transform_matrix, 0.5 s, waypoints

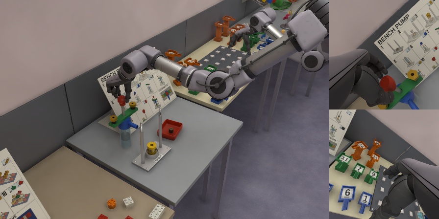R 581 -229 272, 0 0 -100, 100 0 0, 96, tips 15 -12 123, 26 105 124, 5 106 125, -16 106 122, -40 102 103. L 637 486 261, 0 0 -100, -100 -5 0, 42, tips 15 -18 124, 23 -75 125, 5 -74 126, -11 -40 66, -27 -38 59. Base. Camera -270 1100 966, 60 -56 -58, -68 -73 1
right matrix: 0.001 1.000 0.001 0.581 1.000 -0.001 -0.002 -0.229 -0.002 0.001 -1.000 0.272; gripper: 0.096; thumb: 0.015 -0.012 0.123; index: 0.026 0.105 0.124; middle: 0.005 0.106 0.125; ring: -0.016 0.106 0.122; little: -0.040 0.102 0.103
left matrix: 0.046 -0.999 0.000 0.637 -0.999 -0.046 -0.005 0.486 0.005 0.000 -1.000 0.261; gripper: 0.042; thumb: 0.015 -0.018 0.124; index: 0.023 -0.075 0.125; middle: 0.005 -0.074 0.126; ring: -0.011 -0.040 0.066; little: -0.027 -0.038 0.059
base: 0.000 0.000 0.000

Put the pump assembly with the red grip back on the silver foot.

left matrix: 0.046 -0.999 0.001 0.637 -0.999 -0.046 -0.004 0.487 0.004 -0.001 -1.000 0.252; gripper: 0.033; thumb: 0.015 -0.020 0.124; index: 0.023 -0.067 0.125; middle: 0.005 -0.069 0.126
